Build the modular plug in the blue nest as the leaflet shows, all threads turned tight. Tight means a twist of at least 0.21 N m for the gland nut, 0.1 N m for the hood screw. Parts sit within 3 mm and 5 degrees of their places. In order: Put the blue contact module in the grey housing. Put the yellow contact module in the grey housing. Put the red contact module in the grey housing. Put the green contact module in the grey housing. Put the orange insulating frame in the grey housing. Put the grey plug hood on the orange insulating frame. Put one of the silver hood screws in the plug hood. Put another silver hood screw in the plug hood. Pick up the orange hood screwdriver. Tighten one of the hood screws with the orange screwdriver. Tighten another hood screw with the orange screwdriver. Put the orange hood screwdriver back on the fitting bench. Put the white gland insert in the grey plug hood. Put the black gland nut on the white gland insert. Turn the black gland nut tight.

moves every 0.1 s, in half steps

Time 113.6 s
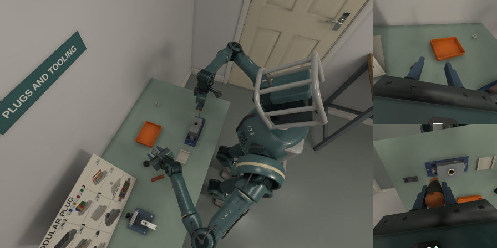C560 R523726412500600497473497404033e565684474 L459747351446557562575500566050e520711249

R500512500500546500500e502498501
R500512500500584500500e504490501
R499512502498604499500e506492502
R499512502498608499500e504494501
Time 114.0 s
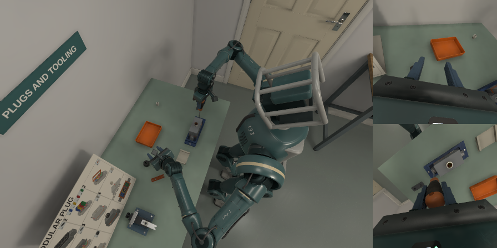C560 R523726412499600497430497429033e566682475 L459747351446557562575500566050e520711249

R500512500499610497500e502494501
R500512500499610497500
R502512501498610499500
R502512501498608499500
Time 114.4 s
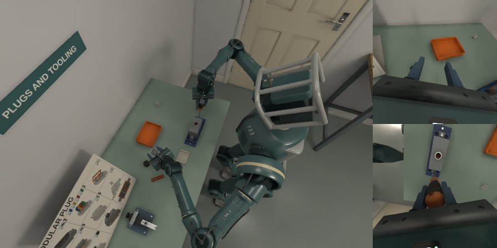C560 R523726412498600499400498500033e566680474 L459747351446557562575500566050e520711249

R502512501498608499500
R501512498499610497500e499490497
R501512498499610497500e499490497
R501512498498610499500e501488498
